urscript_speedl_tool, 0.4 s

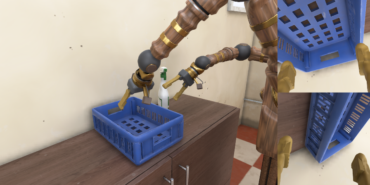R 148 269 828, -76 64 -12, -54 -72 -44, 100. L -30 244 647, -28 82 49, -86 0 -50, 100. Camera 438, -1 30 95, 100 5 0

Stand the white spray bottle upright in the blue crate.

speedl(in_tool([0.009, -0.001, -0.045, 0.17, 0.02, -0.06]), a=5) # right
rq_move(1) # right
speedl(in_tool([-0.143, -0.175, -0.032, 0.17, -0.07, 0.24]), a=5) # left
rq_move(0) # left
